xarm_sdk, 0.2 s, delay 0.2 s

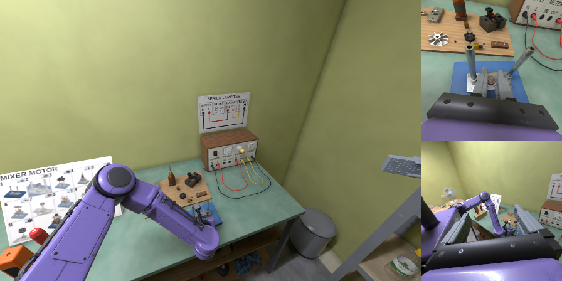R 321 -212 1365, 20 98 -7, 98 -20 1, 94. L 537 155 872, 77 32 -55, 39 -92 1, 20. Base. Camera 138 19 1510, 85 19 -50, 22 -98 0
right.set_servo_cartesian([321.2, -211.8, 1364.5, 174.5, -86.0, 83.7])
right.set_gripper_position(850)
left.set_servo_cartesian([537.3, 154.8, 871.9, 179.1, -56.7, 23.6])
left.set_gripper_position(184)
base.move(0.0, 0.0, 0.0)

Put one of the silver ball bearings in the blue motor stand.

right.set_servo_cartesian([321.7, -211.2, 1364.5, 174.9, -86.0, 83.3])
left.set_servo_cartesian([540.5, 155.3, 869.8, 179.2, -56.6, 22.7])
left.set_gripper_position(0)
base.move(-0.1, 0.0, 0.0)
